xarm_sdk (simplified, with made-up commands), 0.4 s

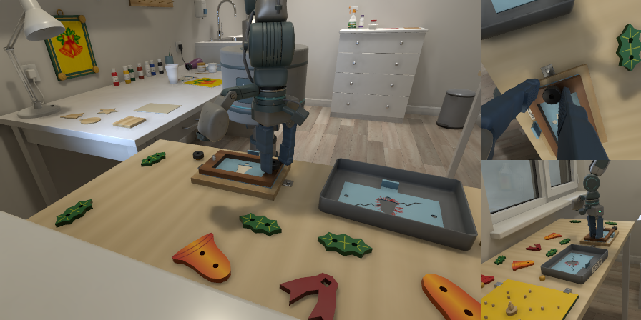R 600 122 45, -1 -1 -100, 71 -70 0, 38. Base. Camera 1124 206 340, -85 -24 -47, -25 97 -3
arm.set_servo_cartesian([599.7, 121.6, 45.5, -180.0, 0.5, 45.3])
arm.set_gripper_position(356)
base.move(0.0, 0.0, 0.0)

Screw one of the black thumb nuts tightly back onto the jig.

arm.set_servo_cartesian([606.0, 129.6, 45.6, -179.8, 0.1, 80.5])
